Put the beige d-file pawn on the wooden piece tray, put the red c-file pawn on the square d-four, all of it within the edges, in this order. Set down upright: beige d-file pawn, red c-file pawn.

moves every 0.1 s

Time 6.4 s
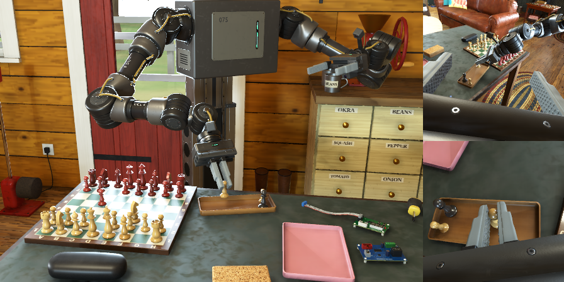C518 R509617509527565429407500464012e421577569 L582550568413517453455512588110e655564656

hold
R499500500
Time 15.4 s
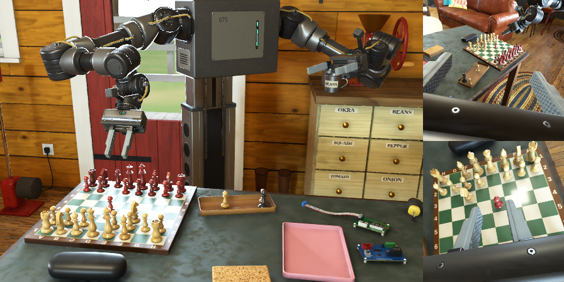C518 R437595513487568428402500518034e388543578 L582550568413517453455512588110e655564656

hold
hold
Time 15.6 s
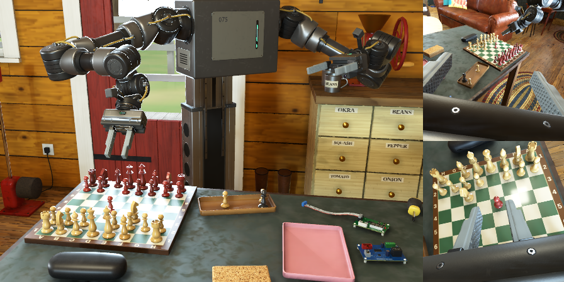C518 R437595513487568428402500518034e388543578 L582550568413517453455512588110e655564656

hold
hold
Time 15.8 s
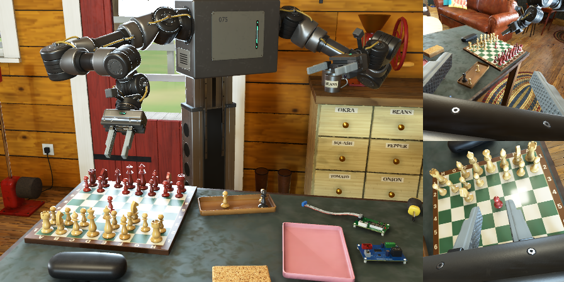C518 R437595513487568428402500518034e388543578 L582550568413517453455512588110e655564656

hold
hold
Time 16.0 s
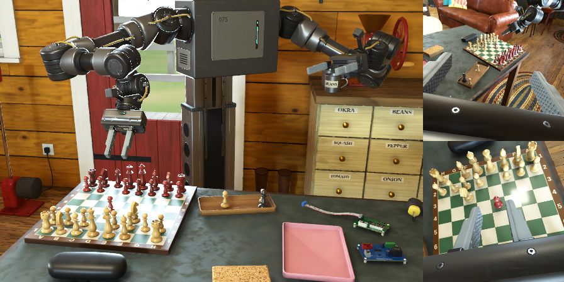C518 R437595513487568428402500518034e388543578 L582550568413517453455512588110e655564656

hold
hold
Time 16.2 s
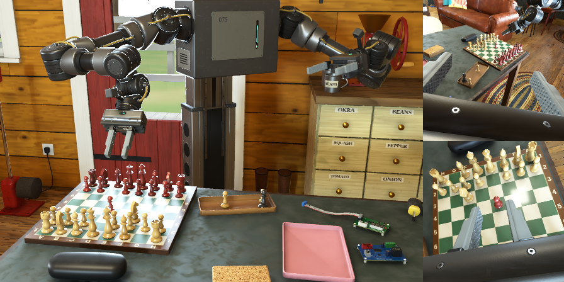C518 R437595513487568428402500518034e388543578 L582550568413517453455512588110e655564656

done
